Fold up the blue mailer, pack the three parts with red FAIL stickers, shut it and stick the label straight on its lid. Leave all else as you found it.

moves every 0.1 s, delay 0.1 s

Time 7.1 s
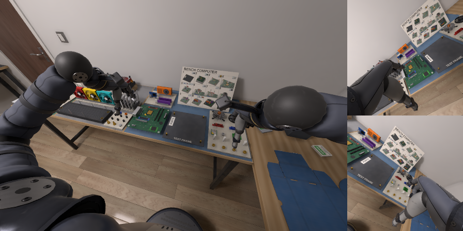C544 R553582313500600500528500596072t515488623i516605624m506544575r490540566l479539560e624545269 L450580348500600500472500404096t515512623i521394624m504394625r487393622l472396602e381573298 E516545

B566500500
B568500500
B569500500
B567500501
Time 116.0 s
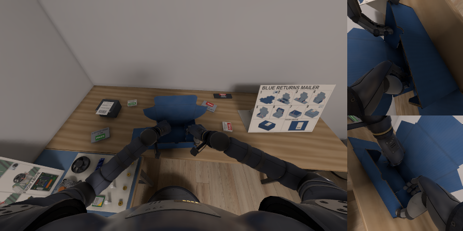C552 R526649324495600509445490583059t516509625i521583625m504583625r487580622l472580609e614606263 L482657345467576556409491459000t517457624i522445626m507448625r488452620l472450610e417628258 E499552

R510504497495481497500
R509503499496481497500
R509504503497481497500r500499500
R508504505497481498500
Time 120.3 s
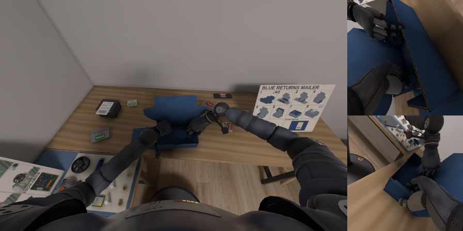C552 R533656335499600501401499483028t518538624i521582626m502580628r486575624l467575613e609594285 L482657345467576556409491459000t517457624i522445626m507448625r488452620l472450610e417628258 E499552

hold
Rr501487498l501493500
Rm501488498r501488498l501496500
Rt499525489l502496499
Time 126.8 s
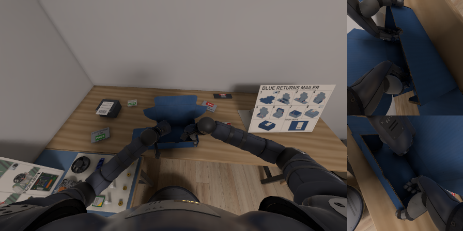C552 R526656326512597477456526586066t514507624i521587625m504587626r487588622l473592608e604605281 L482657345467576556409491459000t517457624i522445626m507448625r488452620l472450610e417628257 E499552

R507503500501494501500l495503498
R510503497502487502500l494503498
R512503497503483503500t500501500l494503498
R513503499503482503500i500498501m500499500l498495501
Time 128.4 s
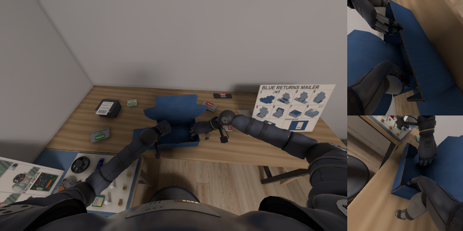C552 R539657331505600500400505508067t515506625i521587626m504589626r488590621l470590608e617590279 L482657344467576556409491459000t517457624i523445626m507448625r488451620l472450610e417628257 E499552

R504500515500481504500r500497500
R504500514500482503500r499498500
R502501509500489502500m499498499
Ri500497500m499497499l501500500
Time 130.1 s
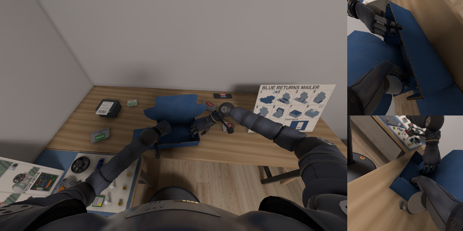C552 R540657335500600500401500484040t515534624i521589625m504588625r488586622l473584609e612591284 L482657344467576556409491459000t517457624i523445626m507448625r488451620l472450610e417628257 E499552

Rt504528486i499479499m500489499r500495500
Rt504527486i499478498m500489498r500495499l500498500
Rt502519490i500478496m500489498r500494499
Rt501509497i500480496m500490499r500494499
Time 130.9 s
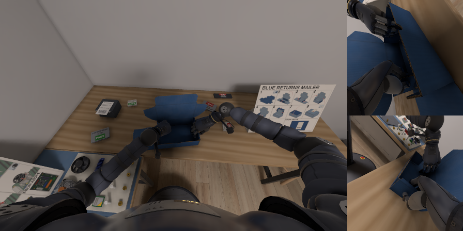C552 R540657335500600500401500484005t518557615i520576625m504576625r487575621l472581609e612591284 L482657344467576556409491459000t517457624i523445626m507448625r488451620l472450610e417628257 E499552

R500500502t501513493m500491498r500496500l500498500
R499500503500499499500i500480495l500498500
R497501503t502514492m500491498r500495499l500498500
R496501503500499500500t502515491m500491497l500498500
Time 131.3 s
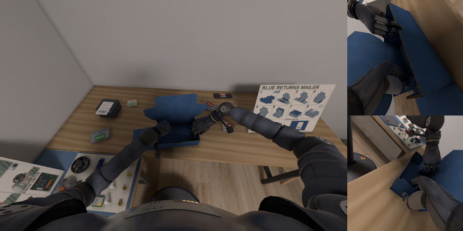C552 R540657336500600500402500483004t518556616i520575625m504575625r487574621l473579609e612591285 L482657344467576556409491459000t517457624i523445626m507448625r488451620l472450610e417628257 E499552

R496501503
R495501504500499500500t501516490l500498500
R494501504
R493501504
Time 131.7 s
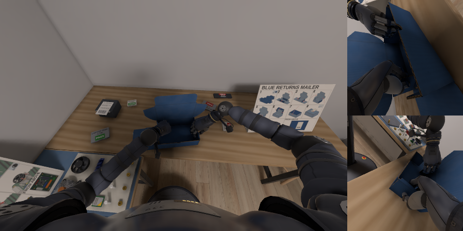C552 R539657336500600500402500481004t519555616i521574625m504574624r487573621l473577609e611592286 L482657345467576556409491459000t517457624i523445626m507448625r488451620l472450610e417628258 E499552

R492502503500500500500t501517489m500493498l500498500
R491502503500499500500
R490502504t501519488i500484496l500498500
R490502504m500495499l500498500
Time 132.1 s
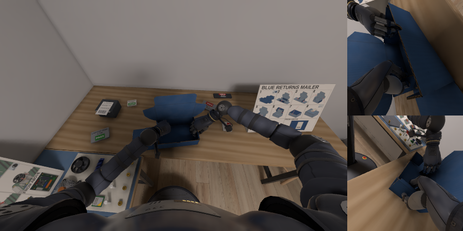C552 R538657337500600500402500480004t520554617i521573625m504572624r487571621l473574609e609592287 L481657345467576556410491458000t517458624i523445626m507448625r488452620l472450610e416628258 E499552

R490502503500500500500t500520487r500499500l500498500
R490503503500499500500t500521486l500498500
R489503503t500518489i499483495m500493498r500496500l500498500
R488503503 L500510499498500500500
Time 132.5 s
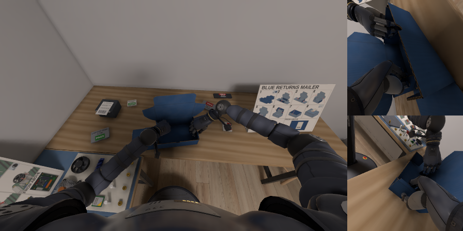C552 R537657337501600500402501479003t520553618i521572625m504571624r487570621l473572609e608592288 L481657345466576556410491458000t517458624i522445626m507448625r488452620l472450610e416628258 E499552

R487503504500499500500l499500500
R488503504i499485496r500502500l500501500
Rr500504501
hold
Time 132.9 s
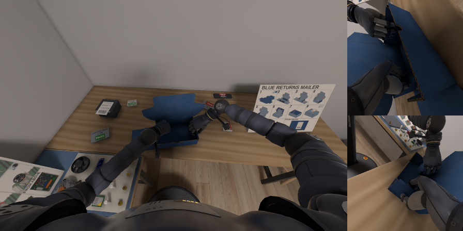C552 R536657338501600500403501477003t521551619i521569624m504569624r487570621l473573609e607592289 L481657345466576556410491458000t517458624i522445626m507449625r488452619l472450610e417628258 E499552

R491504502t499521487r500498500
Rl500499500
Rt496511496i500492501m500492502r500493500l499493500
Rt496517493i501492501m500490500r499492501l498489500
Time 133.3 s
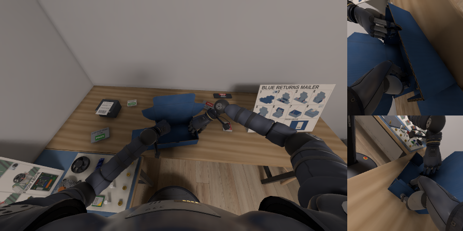C552 R536657338501600500403501477003t521550619i521569625m504568624r487568621l473571609e607592289 L481657345466576556410491458000t517458624i522445626m507449625r488452619l472450610e417628258 E499552

Rt496523488r499492501l499489500
Rt495528484r500491500
Rt496532479r501491500
Ri500494500r501490499l501497500
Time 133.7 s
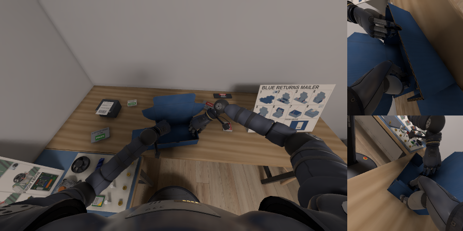C552 R536656338501600500403501477003t520548621i522567626m504565626r486562624l471561609e607592289 L481657345466576556410491458000t517458624i522445626m507449625r488452619l472450610e417628258 E499552

Ri500493500r502489498l502496499
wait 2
Rl501499500
Rl501498500
Ri500493499
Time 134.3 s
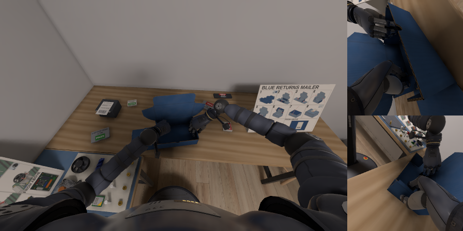C552 R536656338501600500403501476003t520548622i523567628m504565626r487562625l472560610e607592289 L481657345466576556410491458000t517458624i522445626m507449625r488452619l472450610e417628258 E499552

Rl502496499
Rl502495498 Lt502470485i497516493m498509496
L501508498t501489496i499506498m499503499
L501506499t500501500i501499500m501499500r500499500l500499500
L500504500499500500500t501502500i502498500m501498500r500498500l500497500
L500502501500500500500t501502500i501497500m501497500r500496500l500496500
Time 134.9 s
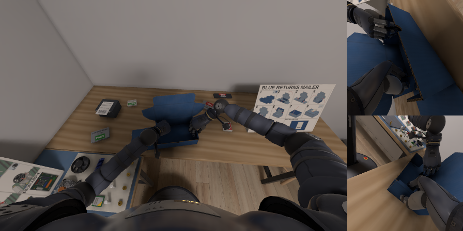C552 R535656338500600500403500476003t520548621i523567628m504565626r487562625l472560609e607592289 L481658345466576555410490458000t516461625i522444626m507448626r488452619l472450610e417628257 E499552

L500497501501500500500t501502499i501496500m501496499r500495500l500495500
Rl500501501 L500495500t500510499i500491500m500492499r499486502l500485500
R500505500i499489498 L503491496t499511499i499494500m499491500r500489501l500487500
Rt496528481l500502501 L506485491t499507500r500490501l500491500
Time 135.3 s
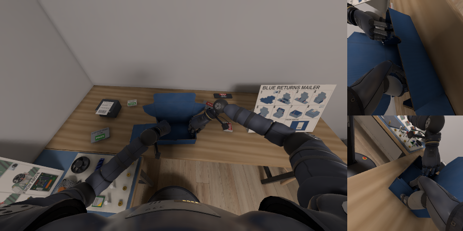C552 R534656338500600501403500477002t520551620i523570628m503566626r487561625l472559609e607592289 L481656344466576556410491458012t517467624i522437626m508441625r487442621l472439610e417628257 E499552

L508480487t499502500m498496500
Rl501500500 L510476485m497499500r500498501l500499500
L514470486500499499500
L518465488501498497500
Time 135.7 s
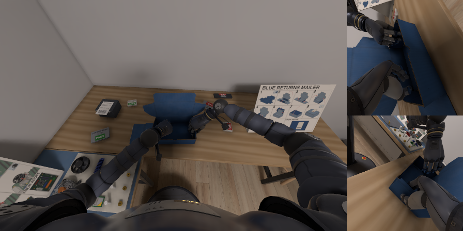C552 R534656338500600501403500477002t520551620i523570628m503566626r487561625l472560610e607592288 L485647338466576556410491458020t515471624i521435626m505436625r487435621l472433610e420629257 E499552

L525463492502496494500
L531461495503495491500e528502514
L534460497503494490500e522495527
L534462497504493490500e522493530
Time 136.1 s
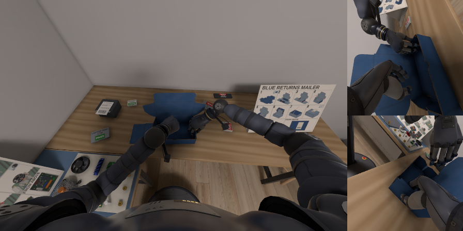C552 R534656338500600501403500477002t520551620i523570628m503566626r487562625l473560610e607593289 L498629334471577557413503451020t515471624i521435626m504436625r487435622l472433610e430629263 E499552

L532468496504493489500e529498516
L531475494504492487500e532504500
L528486492505491486500
L524495491506491486500
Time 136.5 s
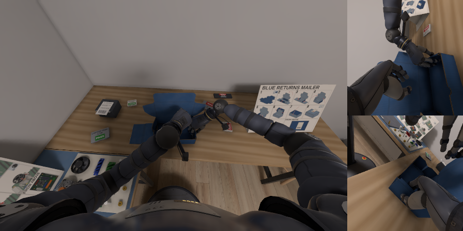C552 R534656338500600501403500477002t520551620i523570628m503566626r487562625l473560610e607593288 L511618332478578558420520443020t515471624i521435626m504436625r487435622l472433610e443630265 E499552

L521500491506491485500
L521500491505491485500
L521501491505491485500
L522500491506491485500e511503485
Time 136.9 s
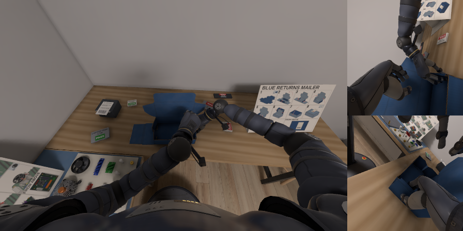C552 R534656338500600501403500477002t520551620i523570628m503566626r487562625l473560610e607593288 L521617327488577563438543435020t515471624i521435626m504436625r487435622l472433610e450632255 E499552

L522501491506491485500e508501494
L521500492505491485500e508499499
L521501491505491485500e509499500
L520503491505491485500e509498503
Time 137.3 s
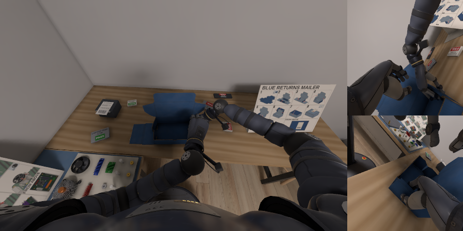C552 R534656338500600501403500477002t520551620i523570628m503566626r487562625l473560610e607593288 L531617323495573568458560432020t515471624i521435626m504436625r487435622l472433610e454632253 E499552

L515515490505491485500e501499505
L508528490505491485500e492499508
L500541489505492486500e485500510
L495547490505492487500e487501502
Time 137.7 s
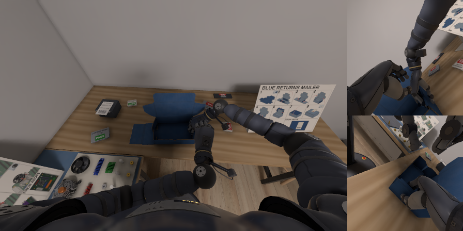C552 R534656338500600501403500477002t520551620i523570628m503566626r487562625l473560610e607593288 L535627319501568573481572433020t515471624i521435626m504436625r487435622l472433610e451632256 E499552

L494544491503493489500e493502492
L496534493502495491500
L498519496501497495500
L499507499500499498500
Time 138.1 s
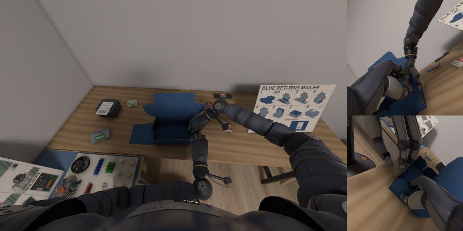C552 R534656338500600501403500477002t520551620i523570628m503566626r487562625l473560610e607593288 L533641316504564576495577436020t515471624i521435626m504436625r487435622l472433610e450633253 E499552

hold
hold
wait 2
L500501502
hold
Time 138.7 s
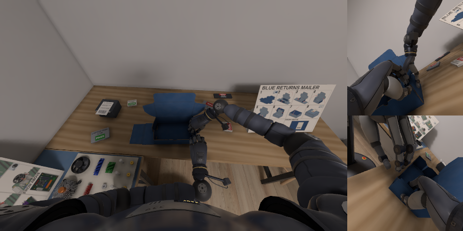C552 R534656338500600501403500477002t520551620i523570628m503566626r487562625l473560610e607593288 L533641316504564576496576436020t515471624i521435626m504436625r487435622l472433610e450633253 E499552

L500500502
hold
hold
hold
L496504504500501500500
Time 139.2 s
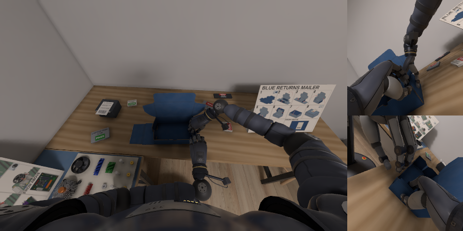C552 R534656338500600501403500477002t520551620i523570628m503566626r487562625l473560610e607593288 L533642316504565576496576436020t515471624i521435626m504436625r487435622l472433610e450633253 E499552

L492509508500502500500
L489511510500503500500
L490510509500503500500
L493506509
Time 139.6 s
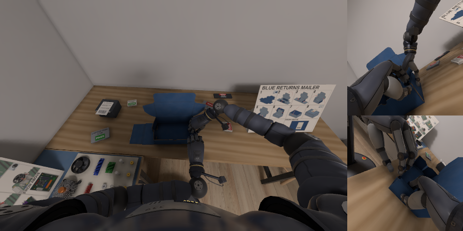C552 R534656338500600501403500477002t520551620i523570628m503566626r487562625l473560610e607593288 L530645319506564576494576436020t515471624i521435626m504436625r487435622l472433610e444633255 E499552

L497504509
L499502508
L500501508
L500501508
